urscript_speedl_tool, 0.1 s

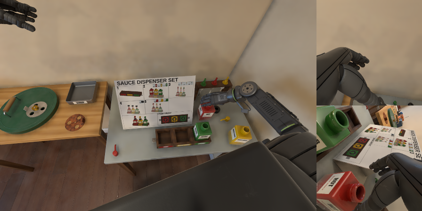R 286 608 417, -3 92 38, -100 -1 -7, 81, tips 12 -10 103, 18 88 105, 3 90 105, -10 90 103, -23 88 85. L -308 156 357, 73 59 35, 44 -2 -90, 81, tips 13 10 103, 18 -89 104, 3 -89 105, -11 -90 102, -24 -88 86. Base. Head -20 56. Camera 767, 0 83 56, 100 0 0

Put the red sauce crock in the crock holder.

speedl(in_tool([0.006, -0.006, 0.010, 0.00, 0.00, 0.00]), a=5) # right
rq_move(1) # right
set_thumb([0.000, 0.000, 0.000]) # right
set_index([0.000, 0.000, 0.000]) # right
set_middle([0.000, 0.000, 0.000]) # right
set_ring([0.000, 0.000, 0.000]) # right
set_little([0.000, 0.000, 0.000]) # right
speedl(in_tool([0.000, 0.000, 0.000, 0.00, 0.00, 0.00]), a=5) # left
rq_move(0) # left
set_thumb([0.000, 0.000, 0.000]) # left
set_index([0.000, 0.000, 0.000]) # left
set_middle([0.000, 0.000, 0.000]) # left
set_ring([0.000, 0.000, 0.000]) # left
set_little([0.000, 0.000, 0.000]) # left
set_base([0.000, 0.000, 0.00])
set_head([0.00, 0.00])
